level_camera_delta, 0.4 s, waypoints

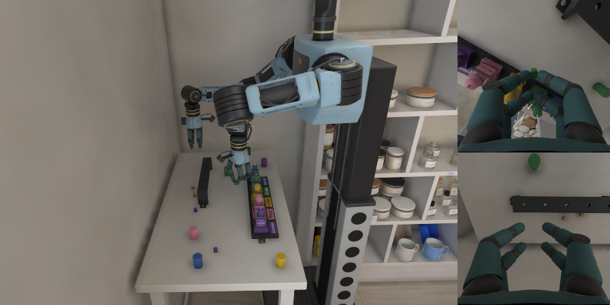R -166 575 1213, 0 100 0, 1 0 -100, 26, tips 18 -21 131, 19 21 131, -19 20 131, -19 -20 131. L 15 630 996, -1 100 0, -53 -1 85, 9, tips 19 12 130, 19 -12 130, -19 -6 128, -19 6 128. Base. Camera 741, -2 46 89, 100 4 0

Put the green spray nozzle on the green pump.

R500500500500500500499t500499500i500500500m500500500r500500500 L574476556500500499491t500491497i500513494m500507497r500493497 B500500500
